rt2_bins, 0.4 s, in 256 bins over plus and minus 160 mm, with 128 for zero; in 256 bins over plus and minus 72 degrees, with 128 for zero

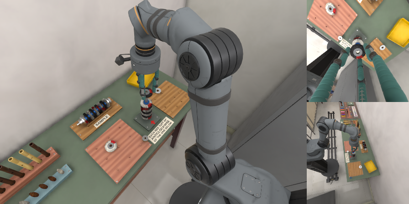R 548 -82 223, 0 0 -100, 99 -10 0, 52. Base. Camera 252 240 726, 37 -47 -80, -77 -64 2

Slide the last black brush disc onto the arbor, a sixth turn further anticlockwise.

0 128 128 116 128 128 132 163 128 128 128
